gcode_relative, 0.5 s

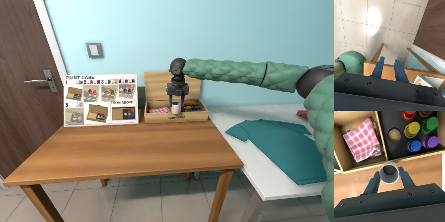R 818 -245 928, 16 -2 -99, -15 -99 0, 51. L 742 563 962, 0 1 -100, 98 -19 0, 29. Base. Camera 150 -21 1244, 86 -22 -45, -24 -97 0

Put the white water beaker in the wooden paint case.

T1 G91 G1 X88.3 Y-47.8 Z-4.3 A0.0 B0.0 C0.0 S48.0
T2 G91 G1 X-0.1 Y0.3 Z-0.1
